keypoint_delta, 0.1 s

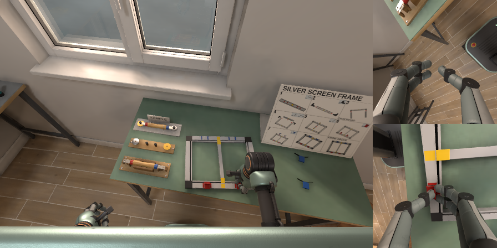R 230 769 210, 0 100 -1, 3 1 100, 0, tips 0 -7 145, 12 7 146, -12 7 146. L -297 700 83, -12 91 40, 61 38 -70, 12, tips 0 15 146, 12 -14 146, -12 -14 146. Base. Head 0 56. Camera 801, 0 83 56, 100 0 0

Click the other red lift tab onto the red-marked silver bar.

R500507500t500518491i500485493m500485493 L500500499t500499500i500500500m500500500 B500500500
